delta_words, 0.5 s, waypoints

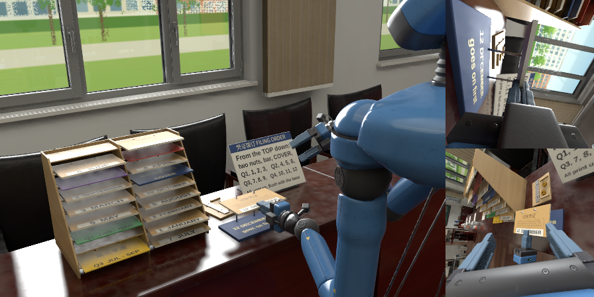R 250 478 1472, -86 51 0, 42 69 59, 94. L 112 648 1395, -55 -1 83, 0 -100 -1, 5. Base. Camera 1509, -1 30 95, 100 3 0

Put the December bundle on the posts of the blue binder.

R right 0 L left 1 down 55 tipnear 4 tipright 3 close 5 B500500500
